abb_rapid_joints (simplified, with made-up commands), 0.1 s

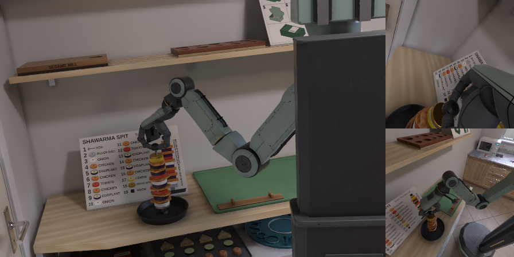R joints -59 33 105 7 -101 -8, 362 565 1141, 0 0 -100, 33 95 0, 12, tips 22 34 128, 24 77 131, 8 54 76, -14 52 67. Torso joints 748. Base. Camera -1034 226 1617, 95 13 -28, 11 -99 -9
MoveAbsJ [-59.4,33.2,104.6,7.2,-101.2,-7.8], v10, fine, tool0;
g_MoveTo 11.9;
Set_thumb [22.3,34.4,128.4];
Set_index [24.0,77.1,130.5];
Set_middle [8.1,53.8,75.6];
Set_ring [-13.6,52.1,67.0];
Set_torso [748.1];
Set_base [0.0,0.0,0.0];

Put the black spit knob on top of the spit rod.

MoveAbsJ [-59.3,33.0,104.6,7.3,-101.0,-7.8], v10, fine, tool0;
g_MoveTo 0.0;
Set_thumb [22.4,41.8,126.1];
Set_index [24.5,67.9,127.3];
Set_middle [8.1,53.8,75.5];
Set_ring [-13.6,52.2,67.0];
Set_base [-0.2,-0.1,0.0];
